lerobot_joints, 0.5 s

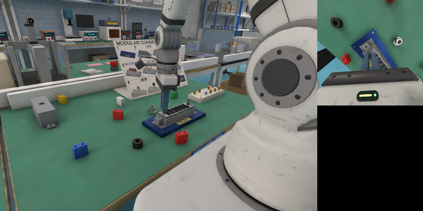R joints 18 27 131 1 22 -79, 430 -117 85, 0 0 -100, 87 -50 0, 7. Torso joints 529. Base. Camera 26 275 346, 67 -61 -42, -66 -75 4
{"j1.pos": 17.8, "j2.pos": 27.1, "j3.pos": 131.1, "j4.pos": 0.8, "j5.pos": 21.5, "j6.pos": -78.8, "grip.pos": 6, "t1.pos": 528.6, "forward.pos": 0.0, "left.pos": 0.0, "turn_left.pos": 0.0}

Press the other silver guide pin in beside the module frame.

{"j1.pos": 17.8, "j2.pos": 29.8, "j3.pos": 131.0, "j4.pos": 0.9, "j5.pos": 19.1, "j6.pos": -78.9, "grip.pos": 0, "t1.pos": 528.2, "forward.pos": -0.1, "left.pos": 0.0, "turn_left.pos": 0.0}
